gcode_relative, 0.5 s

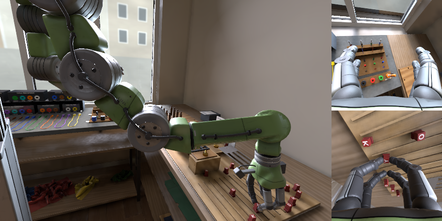R 490 -520 43, 14 -10 -98, 60 80 0, 10, tips 18 -14 147, 18 13 147, -18 8 147, -18 -7 147. L 498 571 352, 59 52 -62, 78 -57 26, 126, tips 18 74 147, 18 -74 147, -18 -74 147, -18 74 147. Base. Camera 3 -591 425, 65 71 -27, 75 -66 5

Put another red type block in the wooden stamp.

T1 G91 G1 X14.1 Y24.1 Z62.5 A0.0 B0.0 C9.3 S0.0
T1 M100 (thumb) 0.0 4.9 -1.5
T1 M100 (index) 0.0 -10.1 -3.9
T1 M100 (middle) 0.0 -4.7 -3.2
T1 M100 (ring) 0.0 6.3 -3.6
T2 G91 G1 X0.0 Y-0.4 Z0.2
